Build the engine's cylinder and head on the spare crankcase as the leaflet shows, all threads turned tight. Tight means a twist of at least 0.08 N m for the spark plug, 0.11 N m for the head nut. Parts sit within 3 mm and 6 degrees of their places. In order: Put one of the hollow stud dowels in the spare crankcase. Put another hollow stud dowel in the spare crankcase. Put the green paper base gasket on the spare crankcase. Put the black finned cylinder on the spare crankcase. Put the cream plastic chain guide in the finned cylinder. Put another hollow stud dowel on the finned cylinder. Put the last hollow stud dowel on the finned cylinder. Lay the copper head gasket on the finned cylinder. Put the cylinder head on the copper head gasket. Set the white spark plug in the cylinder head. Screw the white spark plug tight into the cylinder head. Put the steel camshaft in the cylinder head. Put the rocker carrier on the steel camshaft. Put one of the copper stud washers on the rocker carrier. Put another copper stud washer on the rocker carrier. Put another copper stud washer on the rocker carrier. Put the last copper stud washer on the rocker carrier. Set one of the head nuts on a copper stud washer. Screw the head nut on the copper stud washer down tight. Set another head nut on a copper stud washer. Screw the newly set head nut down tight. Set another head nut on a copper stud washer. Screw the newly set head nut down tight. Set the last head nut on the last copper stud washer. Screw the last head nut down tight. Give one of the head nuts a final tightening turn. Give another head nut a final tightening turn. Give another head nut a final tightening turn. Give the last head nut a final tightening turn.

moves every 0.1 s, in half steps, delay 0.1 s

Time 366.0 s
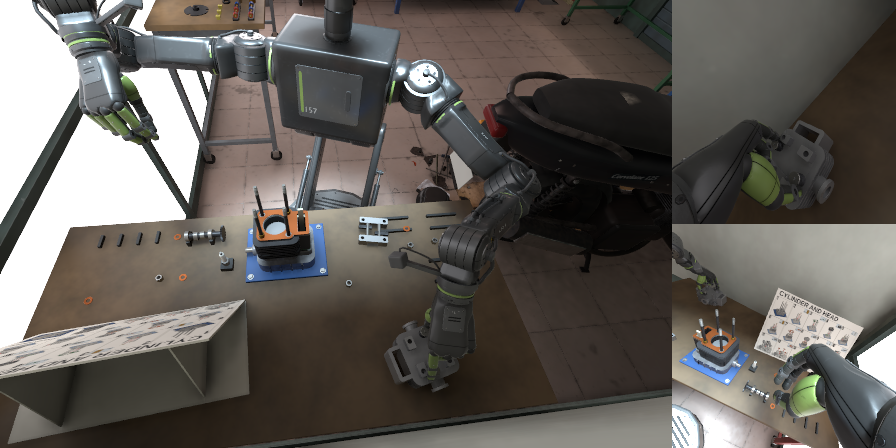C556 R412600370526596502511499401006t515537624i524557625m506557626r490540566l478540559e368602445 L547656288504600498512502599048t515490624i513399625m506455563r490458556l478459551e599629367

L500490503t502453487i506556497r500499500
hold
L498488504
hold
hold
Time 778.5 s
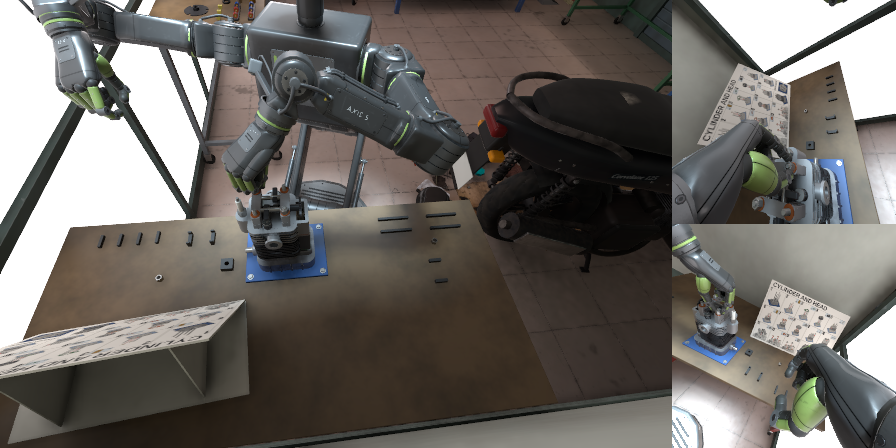C556 R396599384526596502512498401015t517526607i517568608m507543574r490540566l479539559e352596463 L460618353501600501581499559001t511466624i520444626m507455570r490458562l478460556e549601367

Li500516494
Lt497497500i503503500
Lt496499500i504500500
Lt496502500i504497500
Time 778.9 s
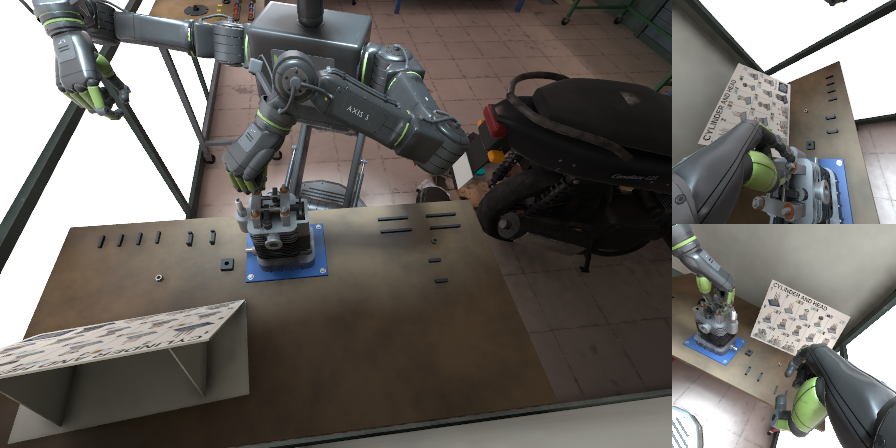C556 R396599384526596502512498401015t517526607i517568608m507543574r490540566l479539559e352596463 L461617353501600501581499559000t507463624i525447626m507455570r490458562l478460556e549601367

Lt498503500i502497500
Lt503505500i498495500
Lt509506500i492494500
Lt512505500i489495500
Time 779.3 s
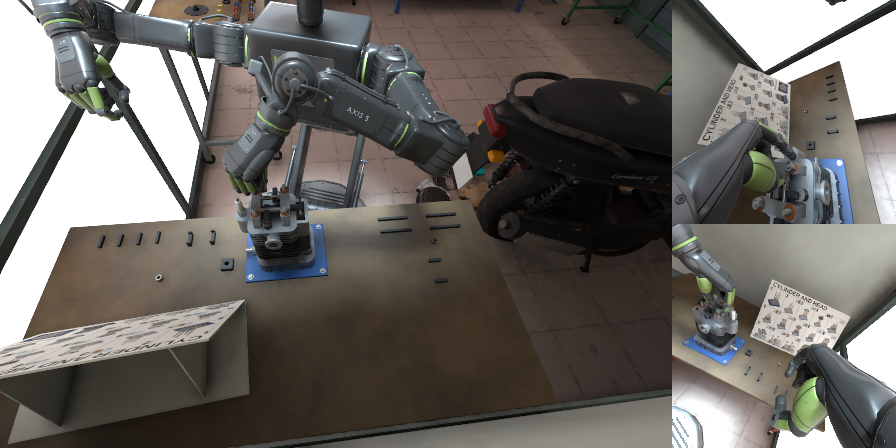C556 R396599384526596502512498401015t517526607i517568608m507543574r490540566l479539559e352596463 L460618353501600501581499559002t504466625i527443626m507455570r490458562l478460556e549601367

Lt510502500i492499500
Lt505494499i496506499
Lt502486497i501514497
Lt501483495i502517495
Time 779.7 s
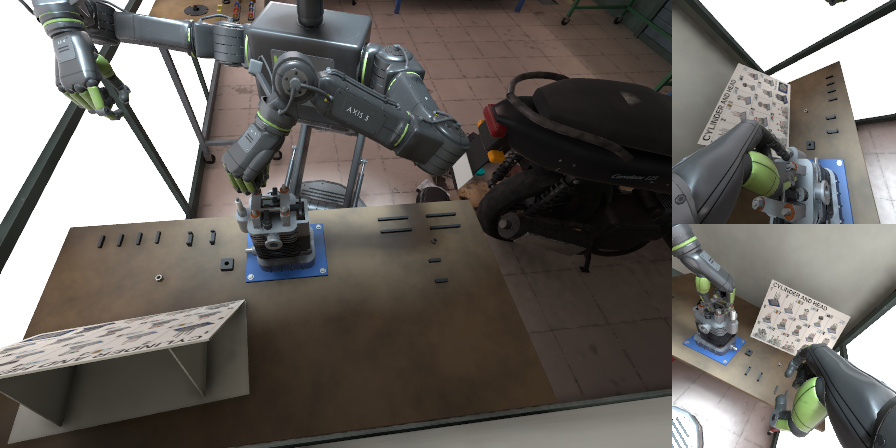C556 R396599384526596502512498401015t517526607i517568608m507543574r490540566l479539559e352596463 L461618353501600501581499559007t516469625i516440626m507455570r490458562l478460556e549601367

Lt497485496
hold
Lt497485495i503516494
Lt499484495
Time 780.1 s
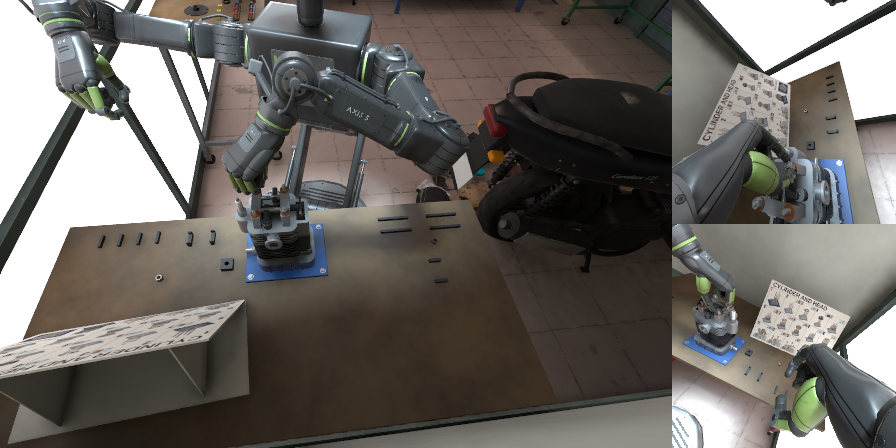C556 R396599384526596502512498401015t517526607i517568608m507543574r490540566l479539559e352596463 L460618353501600501581499559003t514467625i516443626m507455570r490458562l478460556e549601367

Lt500483495i504516494
hold
Lt502482496
hold
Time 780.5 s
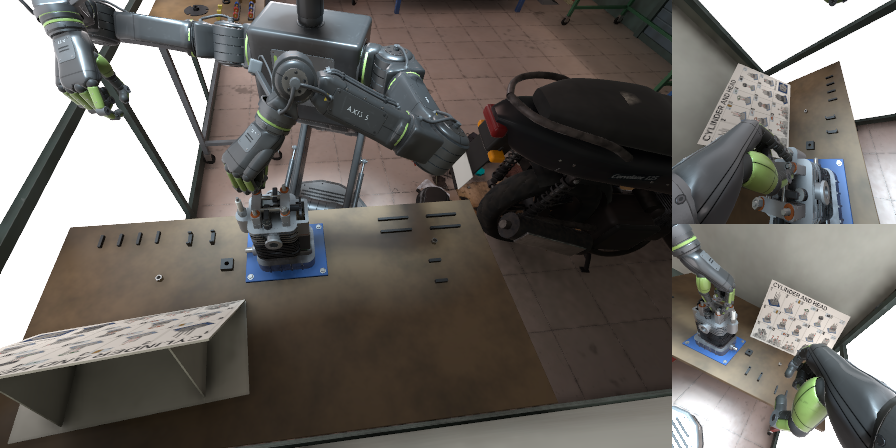C556 R396599384526596502512498401015t517526607i517568608m507543574r490540566l479539559e352596463 L461618353501600501581499559001t511466624i520444626m507455570r490458562l478460556e549601367

Li500516494
Lt496498500i504502500
Lt494500500i506499500
L501500502t495502500i503497500
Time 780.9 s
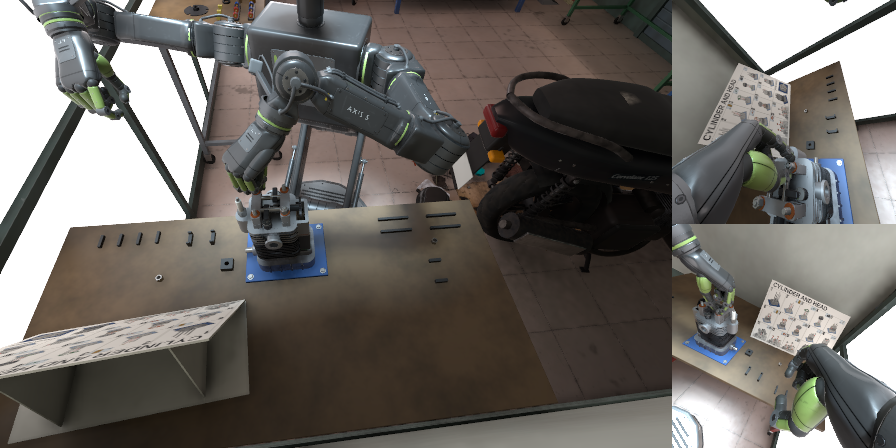C556 R396599384526596502512498401015t517526607i517568608m507543574r490540566l479539559e352596463 L461618353501600501581499559000t508464625i525447626m507455570r490458562l478460556e549601367

Lt500504500i499495500
Lt507506500i494494500
Lt511506500i489494500
Lt511504499i490497500
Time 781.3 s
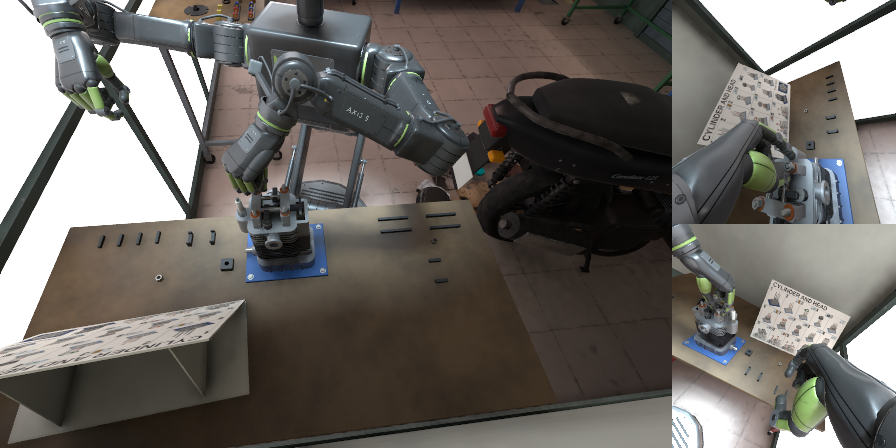C556 R396599384526596502512498401015t517526607i517568608m507543574r490540566l479539559e352596463 L460618353501600501581499559004t506467625i525441626m507455570r490458562l478460556e549601367

Lt507497499i495503499
Lt503489497i500511497
Lt501483496i502517496
Lt497485496i502516495
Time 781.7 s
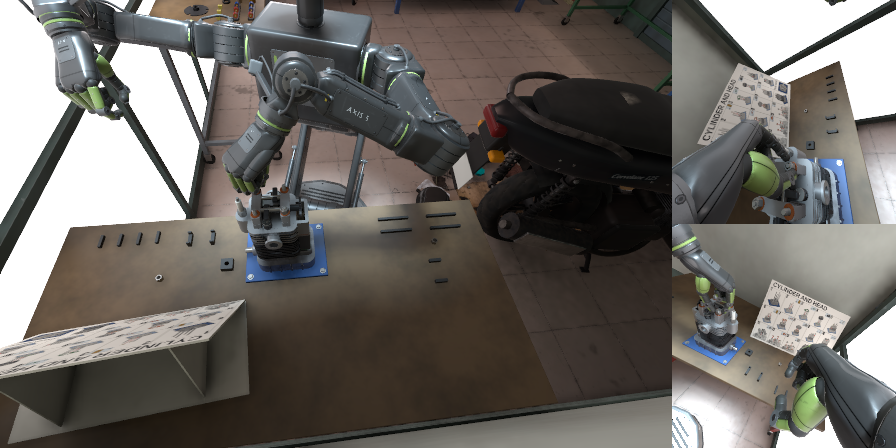C556 R396599384526596502512498401015t517526607i517568608m507543574r490540566l479539559e352596463 L461618353501600501581499559005t517468624i516441625m507455570r490458562l478460556e549601367

hold
Lt498485496i503516495
hold
Lt500484495i504516494
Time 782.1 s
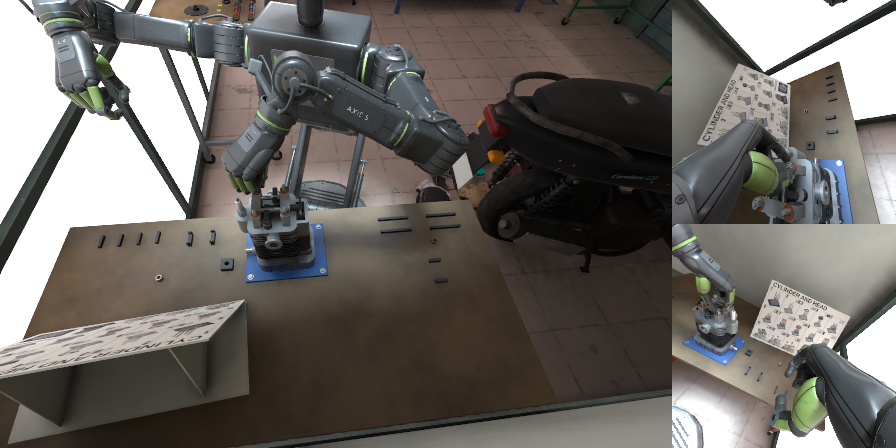C556 R396599384526596502512498401015t517526607i517568608m507543574r490540566l479539559e352596463 L460618353501600501581499559003t513467624i516443626m507455570r490458562l478460556e549601367

Lt500483496
Lt501483496
Lt503483496i500515494
Lt504483496
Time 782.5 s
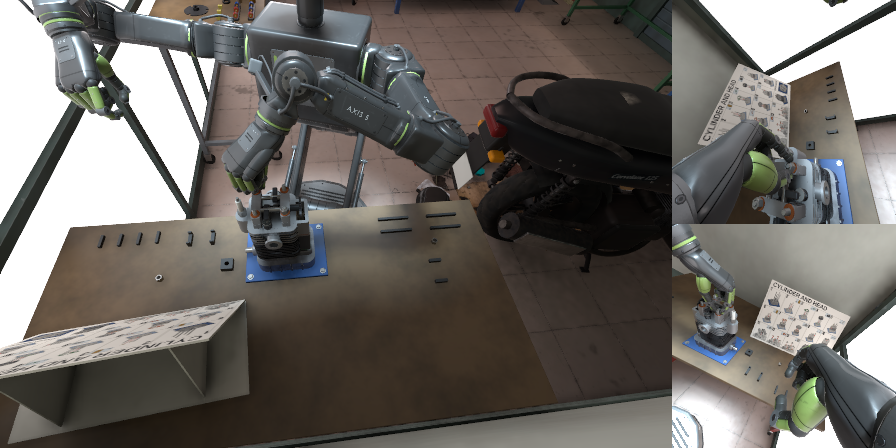C556 R396599384526596502512498401015t517526607i517568608m507543574r490540566l479539559e352596463 L460617353501600501581499559000t509465625i521445626m507455570r490458562l478460556e549601367

Lt497498500i503501500
Lt496500500i504499500
Lt495502500i505498500
Lt499503500i502497500
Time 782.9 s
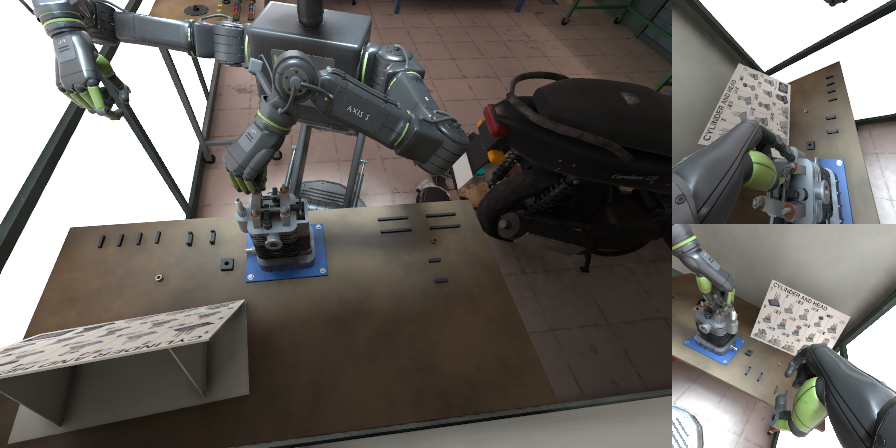C556 R396599384526596502512498401015t517526607i517568608m507543574r490540566l479539559e352596463 L461618353501600501581499559000t505464625i525446626m507455570r490458562l478460556e549601367

Lt504505500i496494500
Lt510506500i491494500
Lt512505500i489495500
Lt509501500i493500500
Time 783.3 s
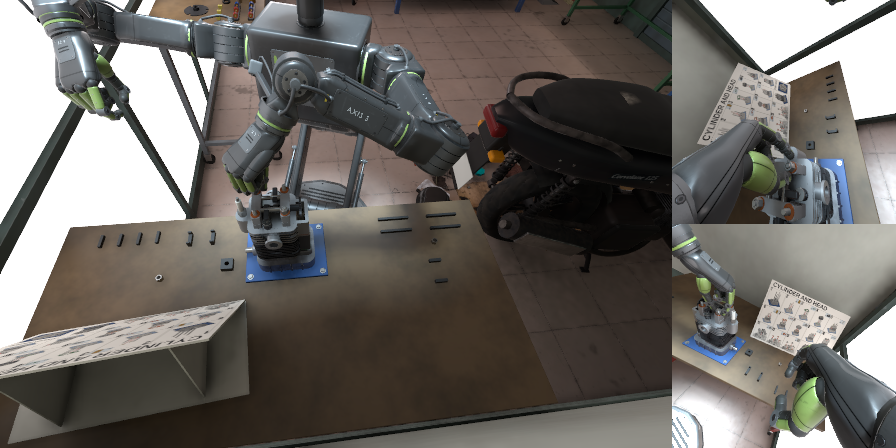C556 R396599384526596502512498401015t517526607i517568608m507543574r490540566l479539559e352596463 L461618353501600501581499559006t508468625i523440626m507455570r490458562l478460556e549601367

Lt505493498i498508498
Lt501485496i501515496
Lt500483496i502517496
Lt497485496i503516495
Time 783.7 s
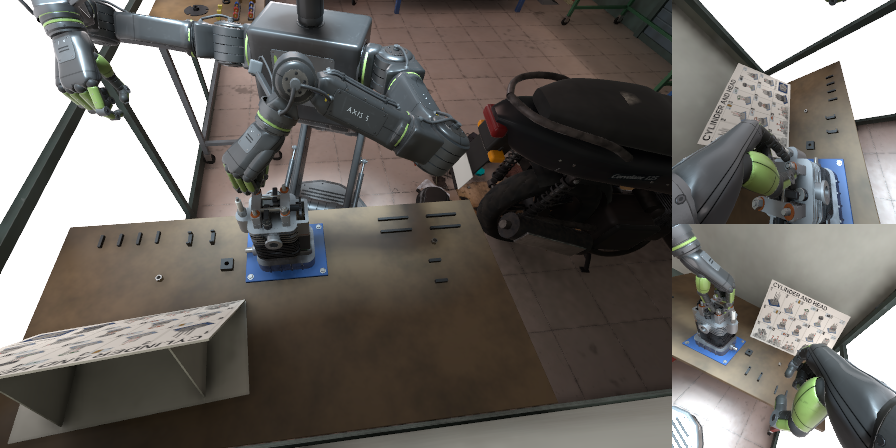C556 R396599384526596502512498401015t517526607i517568608m507543574r490540566l479539559e352596463 L461618353501600501581499559004t517467624i516442625m507455570r490458562l478460556e549601367

hold
Lt498485495i503516494
Lt500484495
Li503515494
